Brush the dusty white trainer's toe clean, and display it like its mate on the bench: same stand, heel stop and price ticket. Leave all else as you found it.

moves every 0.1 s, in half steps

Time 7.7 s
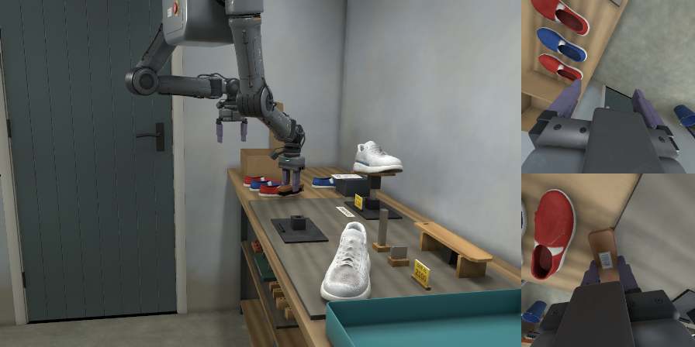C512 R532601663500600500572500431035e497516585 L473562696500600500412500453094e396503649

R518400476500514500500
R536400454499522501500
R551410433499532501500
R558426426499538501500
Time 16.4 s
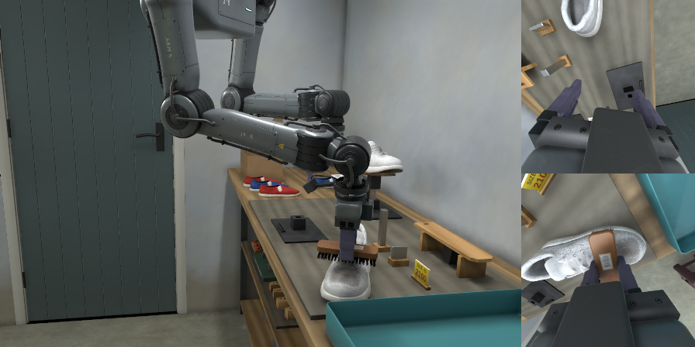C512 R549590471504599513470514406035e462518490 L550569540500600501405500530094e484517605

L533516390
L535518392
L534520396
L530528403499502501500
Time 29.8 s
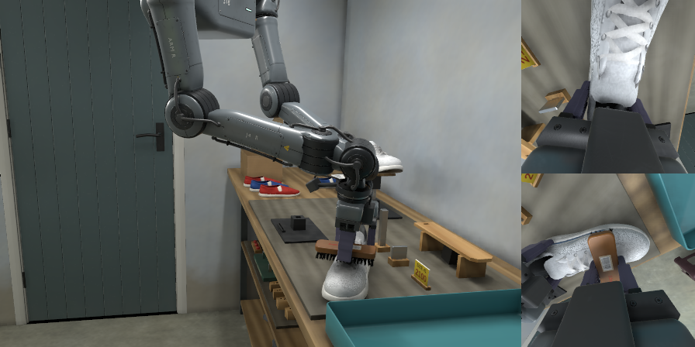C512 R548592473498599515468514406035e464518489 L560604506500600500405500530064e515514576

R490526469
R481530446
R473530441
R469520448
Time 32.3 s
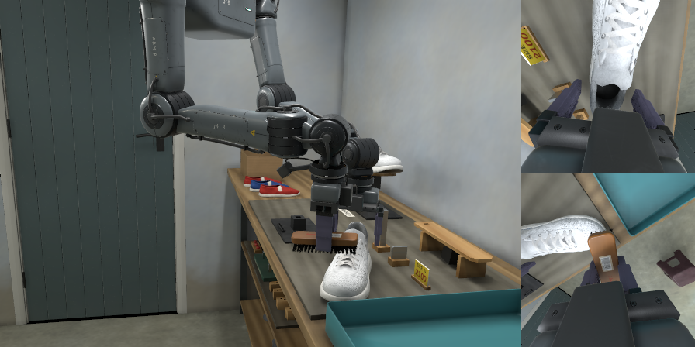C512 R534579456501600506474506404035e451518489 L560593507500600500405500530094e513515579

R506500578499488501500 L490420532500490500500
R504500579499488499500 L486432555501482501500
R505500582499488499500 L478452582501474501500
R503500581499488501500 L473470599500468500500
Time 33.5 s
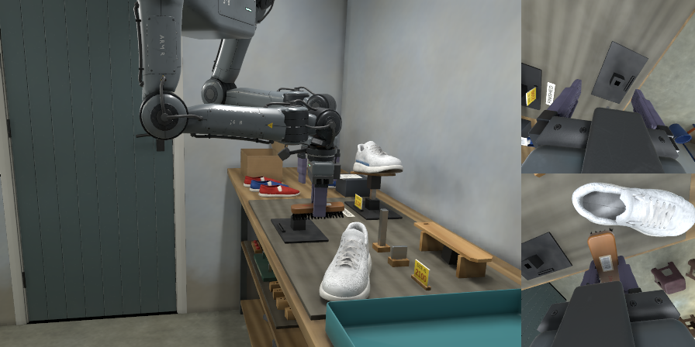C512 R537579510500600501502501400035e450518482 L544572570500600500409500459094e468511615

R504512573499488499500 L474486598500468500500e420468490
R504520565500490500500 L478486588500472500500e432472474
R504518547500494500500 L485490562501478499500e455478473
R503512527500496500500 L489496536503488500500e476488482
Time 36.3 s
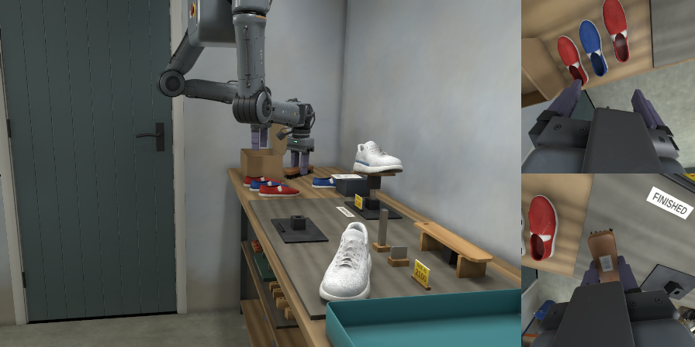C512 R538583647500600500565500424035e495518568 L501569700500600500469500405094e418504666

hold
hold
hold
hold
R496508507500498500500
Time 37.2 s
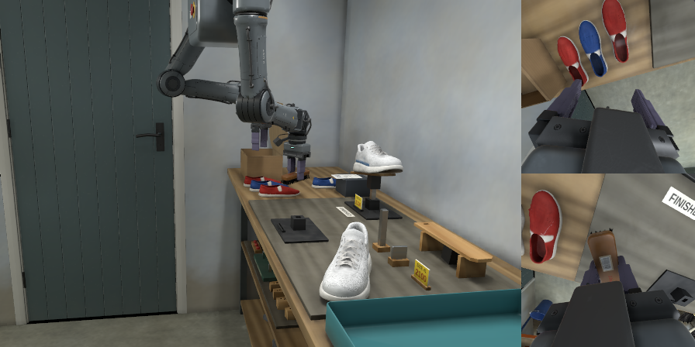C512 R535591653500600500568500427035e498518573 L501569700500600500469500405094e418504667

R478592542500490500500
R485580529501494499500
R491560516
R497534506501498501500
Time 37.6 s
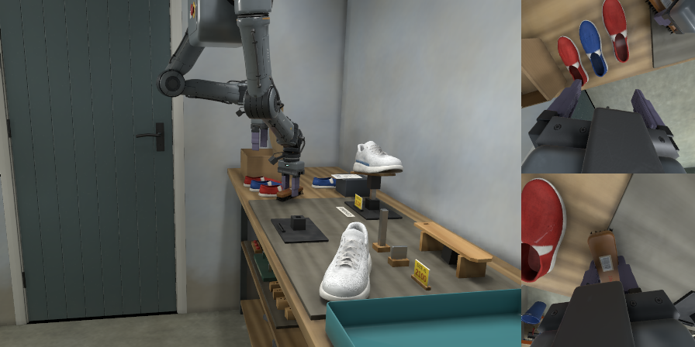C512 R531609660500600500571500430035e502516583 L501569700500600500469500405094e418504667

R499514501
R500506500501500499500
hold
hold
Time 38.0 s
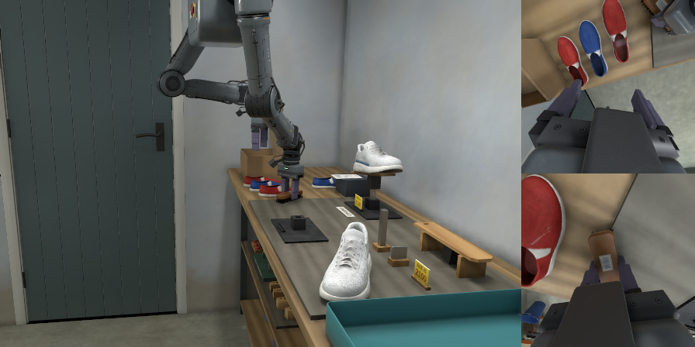C512 R531610661500600500572500431035e503515585 L501569700500600500469500405094e418504667

R500500497501500499523
hold
hold
R500496500500500500500
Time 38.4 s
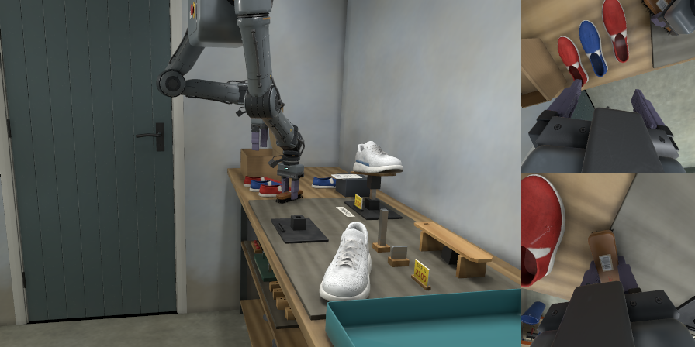C512 R531610661500600500572500431039e503516584 L501569700500600500469500405094e418504667

R500484500
R501468499
R508444485500494500500
R517428466500484500500
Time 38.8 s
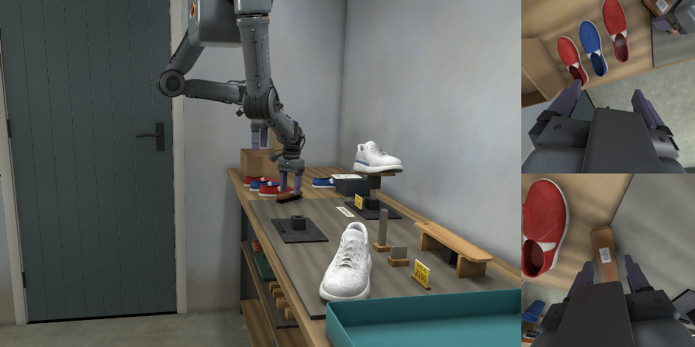C512 R532603659500600500573500432058e501517580 L501569700500600500469500405094e418504666

R529442440500472500500
R541466418500462500500
R548484401500454500500
R552492394499450501500
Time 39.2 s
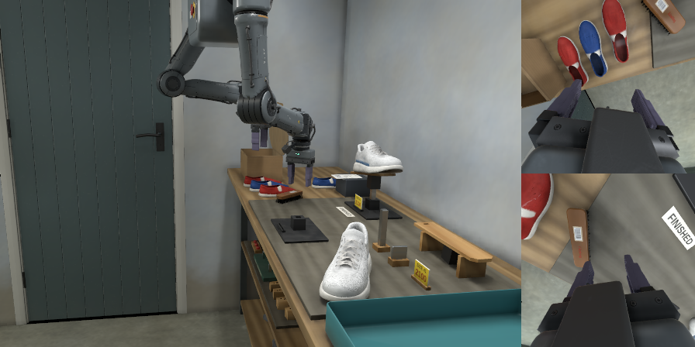C512 R540593643500600501589500455058e498518565 L501569700500600500469500405094e418504666

R552496394499450501500
R552496394500450500500
R552496394499450499500
R551496395499452499500
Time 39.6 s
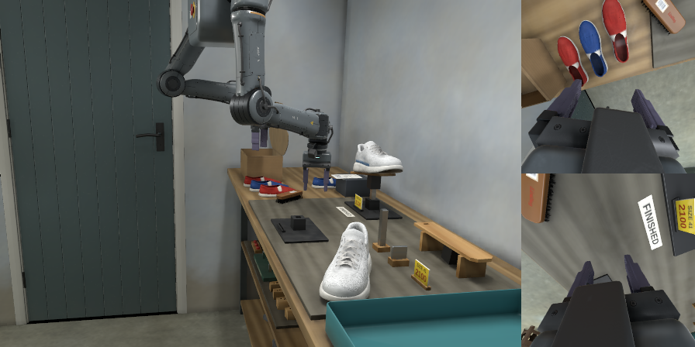C512 R552592619500600500600500492058e495518555 L501569700500600500469500405094e418504666

R550496402500454500500
R543496413500460500500
R531496439500472500500
R518498462499482501500
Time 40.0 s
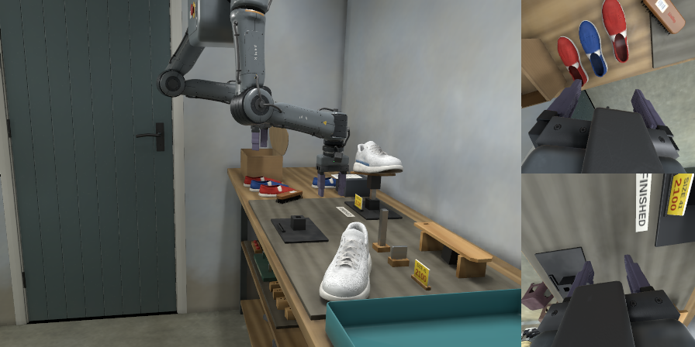C512 R561591600500600501598500522058e495517550 L501569700500600500469500405094e418504666

R508500485
R503500497500498500500
hold
hold
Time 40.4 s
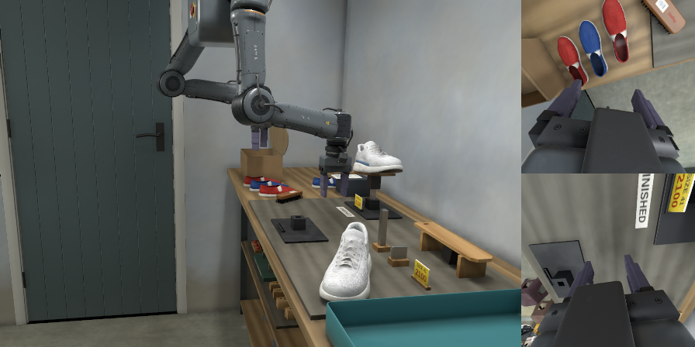C512 R562591598500600500597500526058e496517550 L501569700500600500469500405094e418504667

B500496499
B501485495
B501470491
B501457487
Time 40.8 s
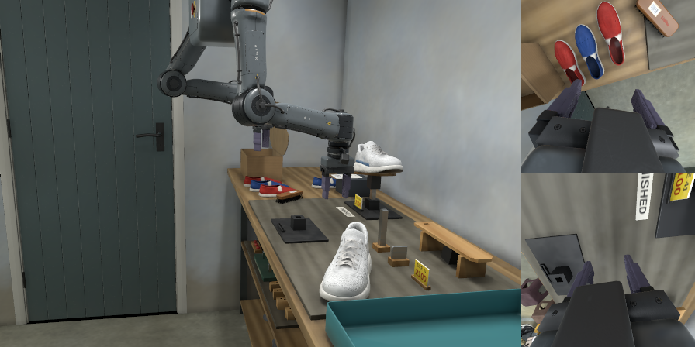C512 R563591591500600500597500525058e497517544 L504569694500600500467500405094e421504661

B501448484
B502444483
B502446483
B501452485
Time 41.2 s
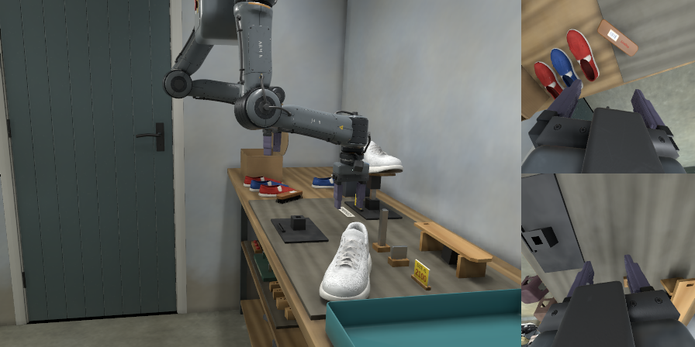C512 R569591562500600500598500519058e499517519 L515569668500600500463500407094e429504640

B501463488
B501477493
hold
hold
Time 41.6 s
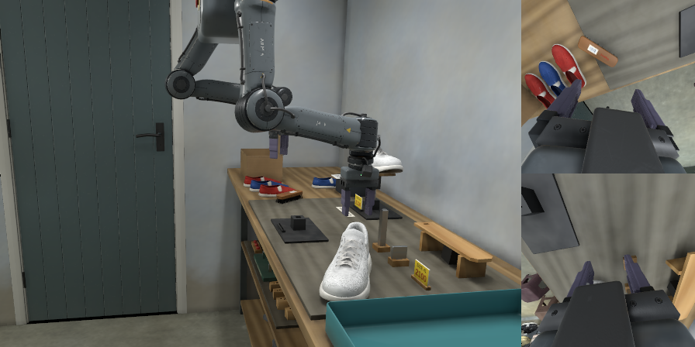C512 R570591548500600500599500517058e500517508 L519569656500600500460500408094e433504631

hold
hold
hold
hold
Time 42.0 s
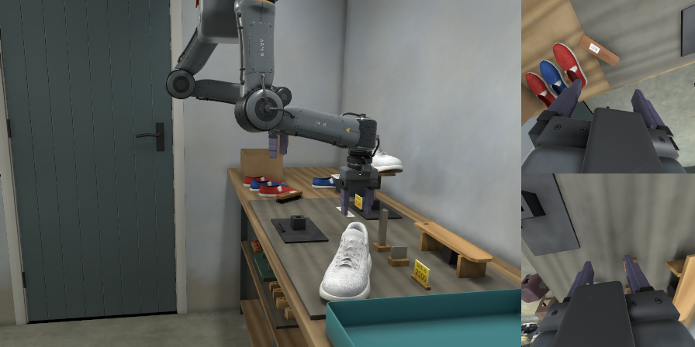C512 R570591550500600500599500517058e500517508 L519569657500600500461500408094e433504631

R501498499500500500464
R505486488
R510470474
R521458449
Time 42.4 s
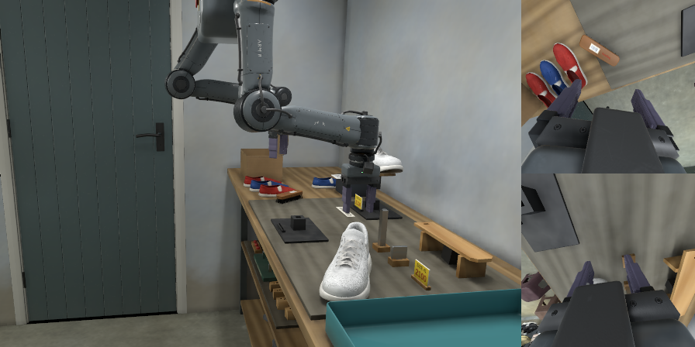C512 R571588547500600501599500517053e498518511 L519569657500600500461500408094e433504631

R530454425e487506572
R533470409e499502555
R535490400e517502520
R542496393
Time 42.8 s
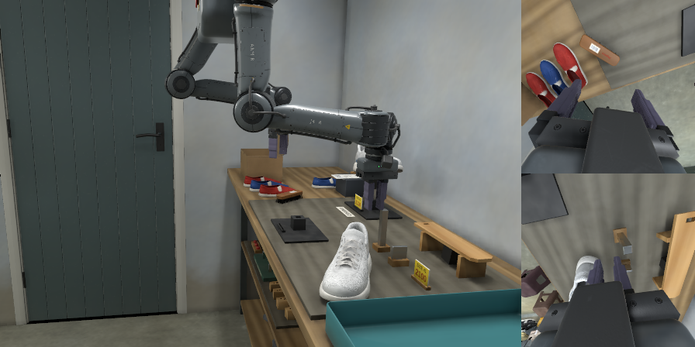C512 R578582527500600501598500517022e499519523 L519569657500600500461500408094e433504631

R541498394
R541502397e541496467
R539506396e538494451
R539524396e538488419
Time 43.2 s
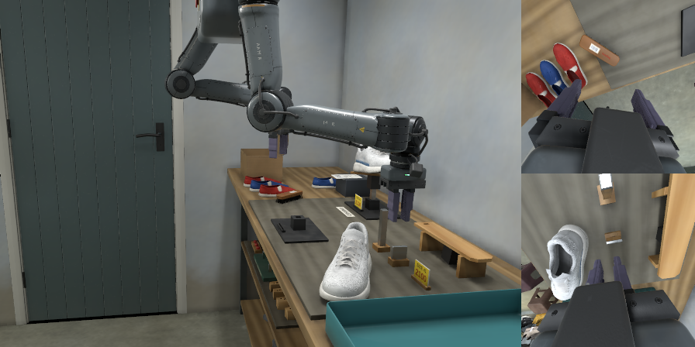C512 R587582504499600501598500517022e508518516 L519569657500600500461500408094e433504631

R538548403e534480396
R530570422
R522582445
R512578468
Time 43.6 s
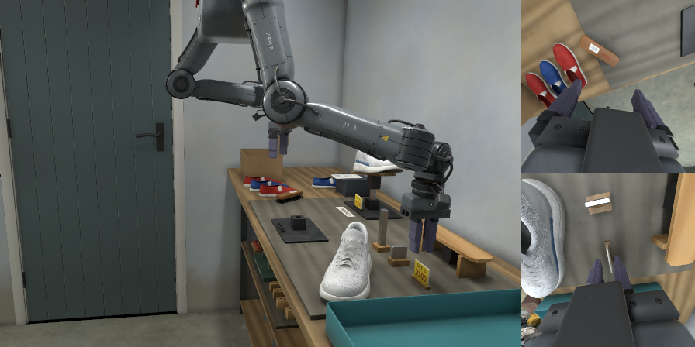C512 R595597486499600501598501517022e516512496 L519569657500600500461500408094e433504631

R504564487
R499542499
R497520500499500499500
R500506500
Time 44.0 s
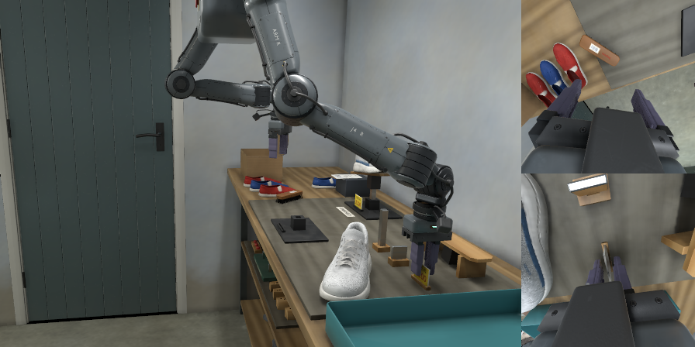C512 R595606484500600500599500517022e519510493 L519569657500600500461500408094e433504631

hold
hold
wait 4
R500500503
hold
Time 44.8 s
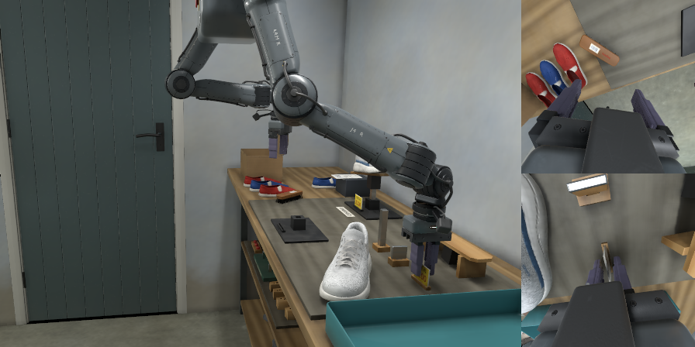C512 R595606485500600500599500517022e519510493 L519569657500600500461500408094e433504631

hold
hold
R500500500500500500478
hold
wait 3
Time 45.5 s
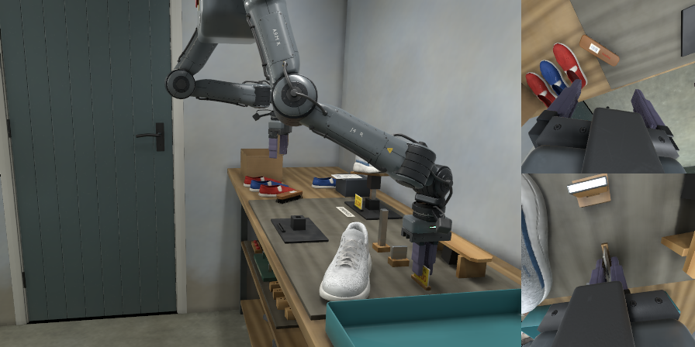C512 R595606485500600500599500517007e519511493 L519569657500600500461500408094e433504631

hold
hold
hold
hold
Re491510519
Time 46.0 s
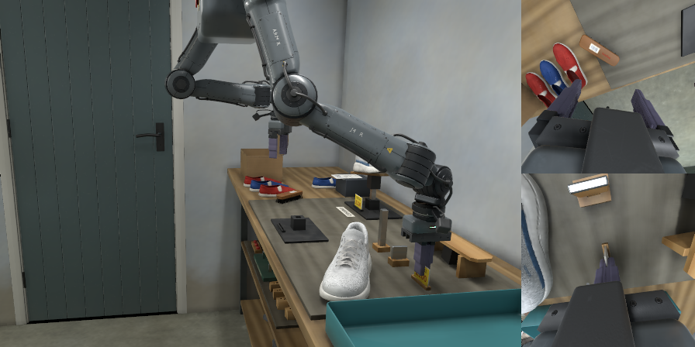C512 R595606485500600500599500517002e519511493 L519569657500600500461500408094e433504631

Re485518538
Re484518542
Re487514542
Re491512540
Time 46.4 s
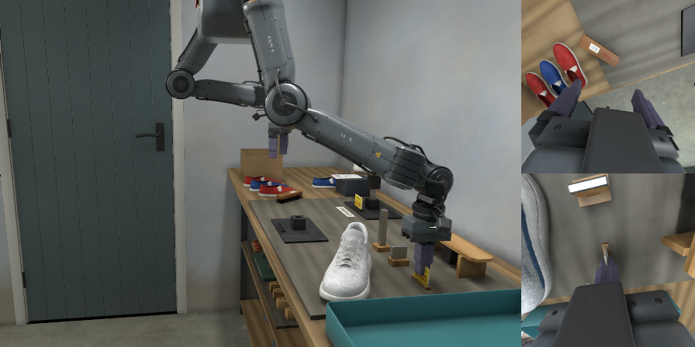C512 R595606485500600500599500517002e517514502 L519569657500600500461500408094e433504631

Re495510539
Re496508537
R499486501
R495468506
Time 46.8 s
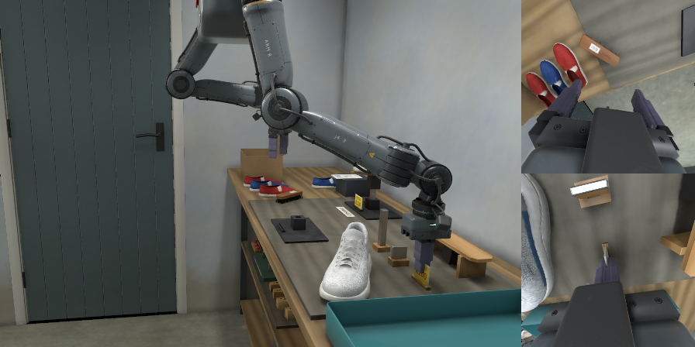C512 R595604485500600500599500517002e515516509 L519569657500600500461500408094e433504631

R481444521
R463420542503500500500
R443408564504500501500
R428406581
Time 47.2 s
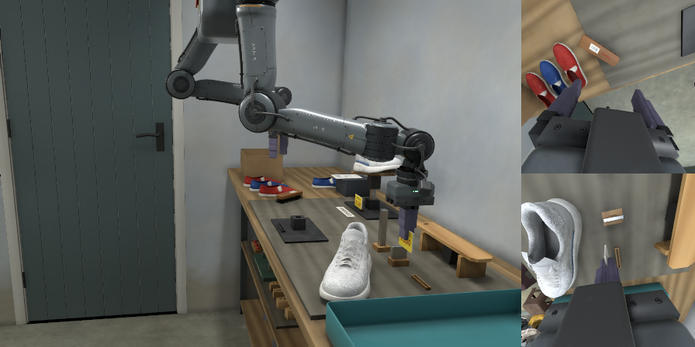C512 R585586496501600501599499517002e502518519 L519569657500600500461500408094e433504631

R420422590503500503500
R416442591506500503500
R419468591e409482545
R419490591504500501500e406478518
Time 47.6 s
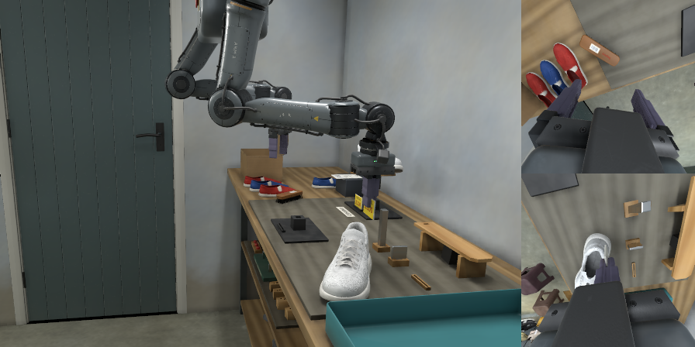C512 R567575516500600504599499517002e482516532 L519569657500600500461500408094e433504631

R419500591506500503500e407474502
R417500592e411472488
R419500591504500501500e419470471
R420502590504500501500
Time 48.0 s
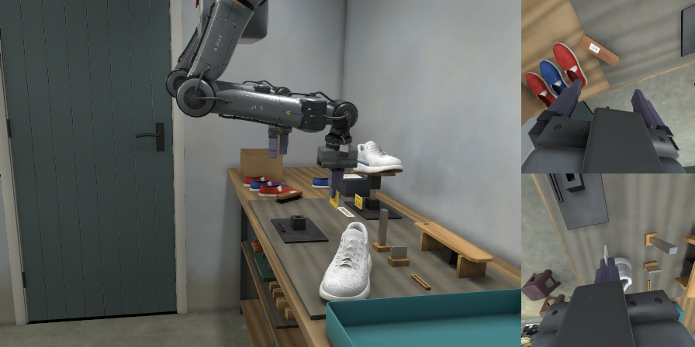C512 R549575536499600507599500517002e462510528 L519569657500600500461500408094e433504631

R422504591504500501500
R422510591506500500500
R422534591507500501500
R420562592506500503500
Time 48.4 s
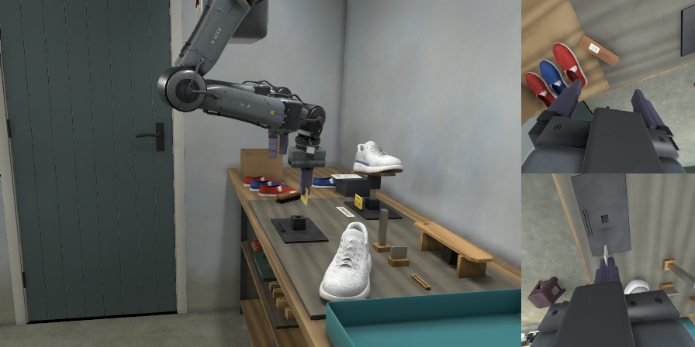C512 R531580557498599510599500517002e456506508 L519569657500600500461500408094e433504631

R428580583504500501500e549510434
R437590567
R456576546503500500500
R479552524
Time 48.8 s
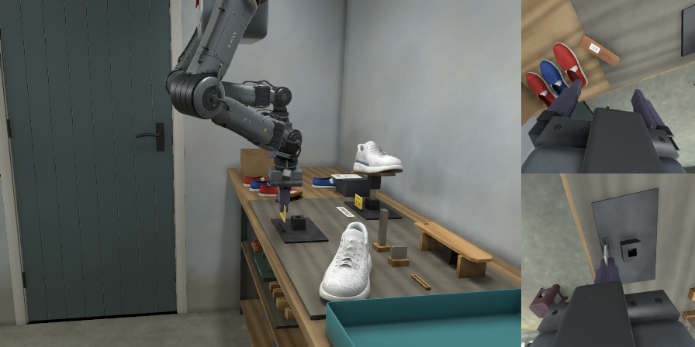C512 R519597570498599512599500517002e466508498 L519569657500600500460500408094e433504631

R492528509
R500514503
hold
hold
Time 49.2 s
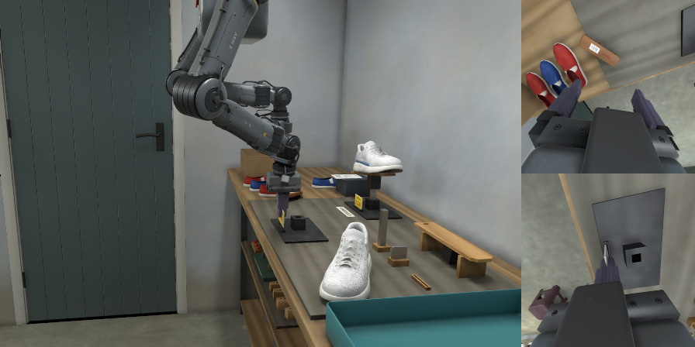C512 R519600570498599512599500517002e467509500 L519569657500600500461500408094e433504631

R500500500
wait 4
R500502500
R501506501
R501510501
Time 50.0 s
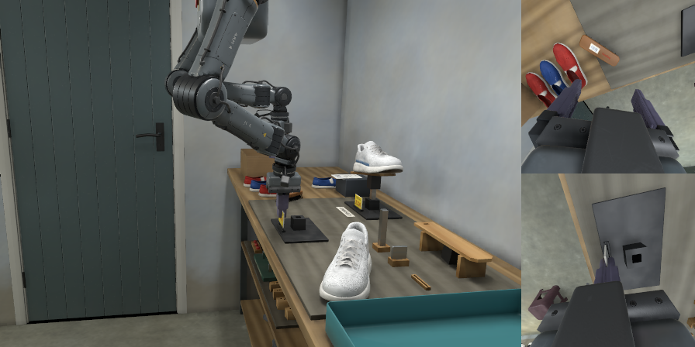C512 R519601571498599512599500517002e467509500 L519569657500600500461500408094e433504631

R500510500
R500508497
R500508494497500500500
R500510497490500499500
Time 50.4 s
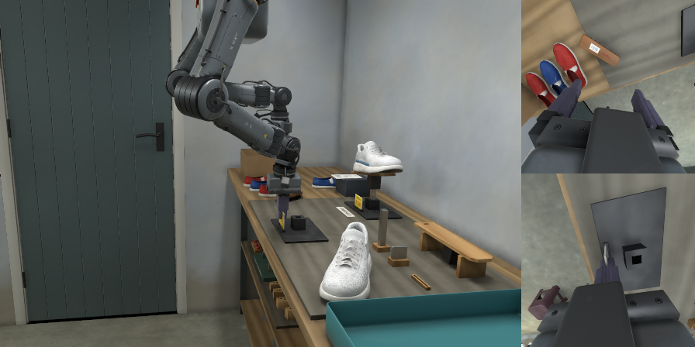C512 R519602571498599511599500517002e468510500 L519569657500600500461500408094e433504631

R500514497486500498500
R499518499486500498500
R499520499489500498500
hold
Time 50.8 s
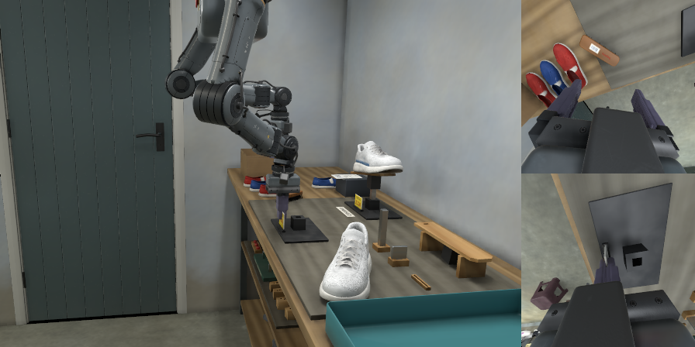C512 R519602571500600501599500517002e478513499 L519569657500600500461500408094e433504631

R498518496
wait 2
R498512496
R498504496500500500500
R500496497507500501500
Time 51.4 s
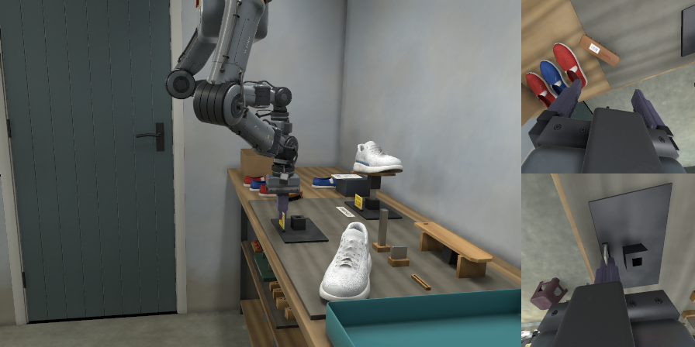C512 R519602571500600501599500517002e478513498 L519569657500600500461500408094e433504631

R500490497513500504500
R499486499516500503500
R499490499514500502500
R500494497
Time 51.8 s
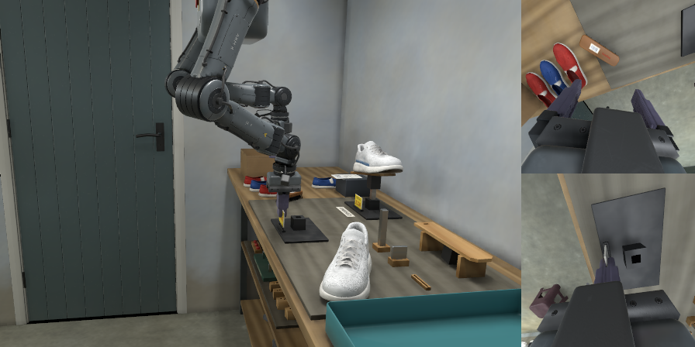C512 R519600571498599511599500516002e467510500 L519569657500600500461500408094e433504631

hold
hold
hold
hold
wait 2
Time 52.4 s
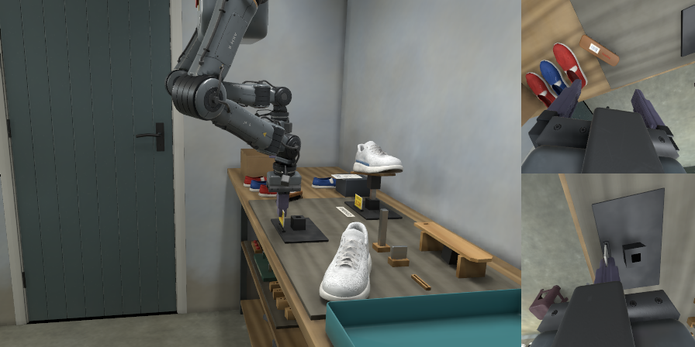C512 R519600571498599512599500516002e467509500 L519569657500600500461500408094e433504631

R499506501
R499510501
R500510503
R500510500
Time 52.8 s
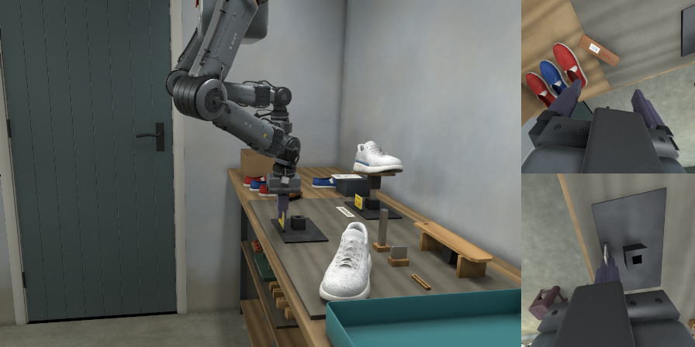C512 R519602571498599512599500516002e467510501 L519569657500600500461500408094e433504631

R500508497e495500506
R500504494497500500500
R499504499491500498500
R500508500486500498500
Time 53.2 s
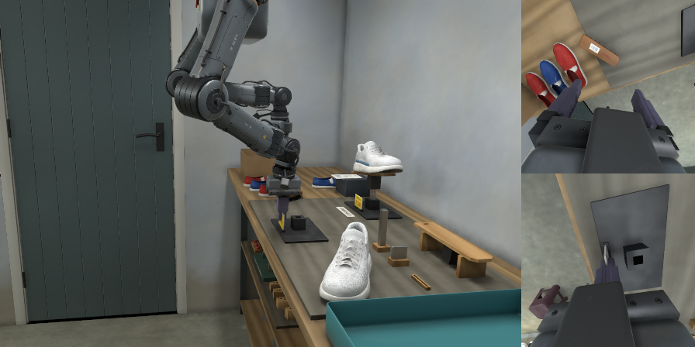C512 R519603570499600509599500516002e469510500 L519569657500600500461500408094e433504631

R500510503486500498500
R499510504489500498500
R499508501493500499500
R500504500
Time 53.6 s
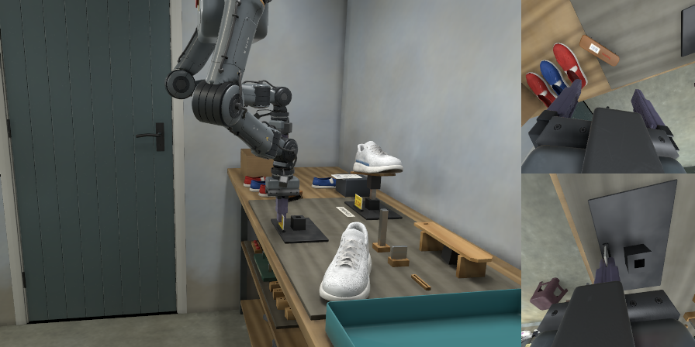C512 R519604571500600500599500517002e477513500 L519569657500600500460500408094e433504631

hold
hold
R500500500
hold
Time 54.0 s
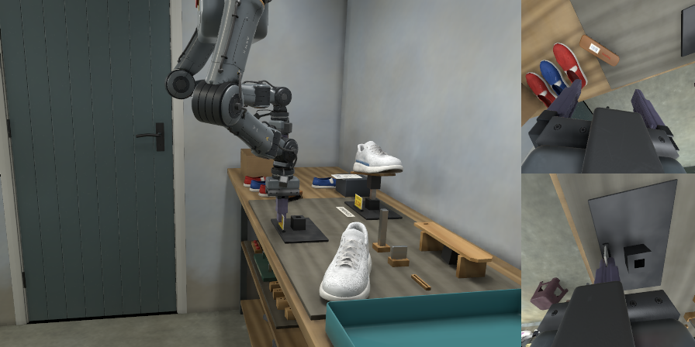C512 R519604571500600500599500516002e477513500 L519569657500600500461500408094e433504631

hold
hold
R500500500500500500528
hold
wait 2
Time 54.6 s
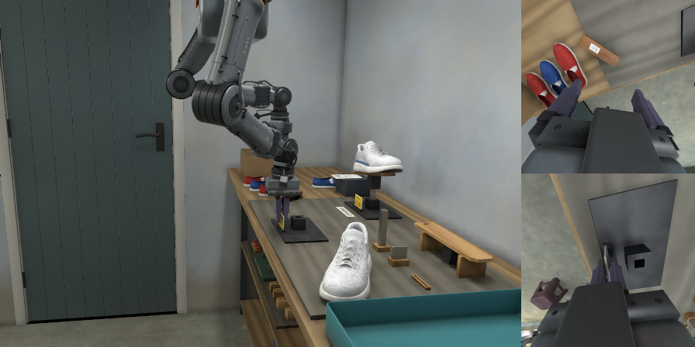C512 R519604571500600500599500516018e477513500 L519569657500600500461500408094e433504631

hold
hold
R500494500
R500480500
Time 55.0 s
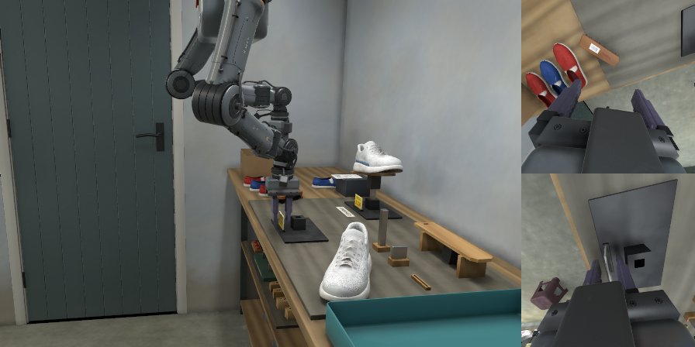C512 R519604571500600500599500516030e477513500 L519569657500600500461500408094e433504631

R505456497
R519428490
R543412479
R570412463
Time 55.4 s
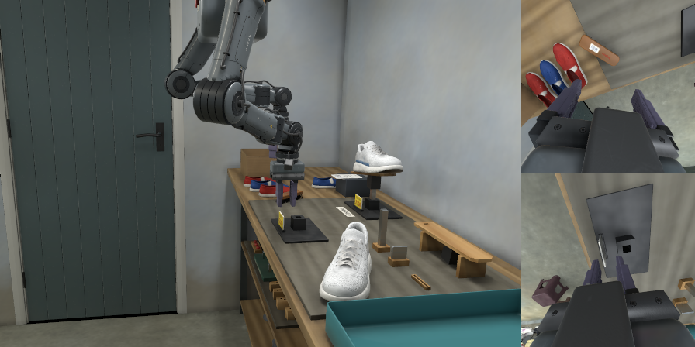C512 R523589569500600500599500516030e479511494 L519569657500600500461500408094e433504631

R592428454
R605458449
R609484444
R610496443
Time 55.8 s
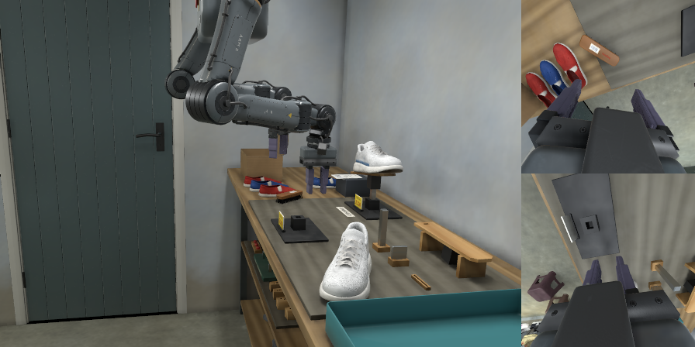C512 R545579557500600501599500516030e474513504 L519569657500600500461500408094e433504631

R611500441
R613500443499498499500
R609500444
R605500446
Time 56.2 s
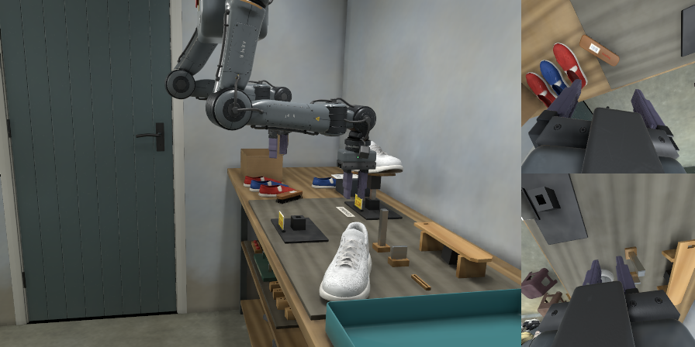C512 R570579545500600500599500517030e484517518 L519569657500600500461500408094e433504631

R589508454
R565526467
R539546481
R516564491
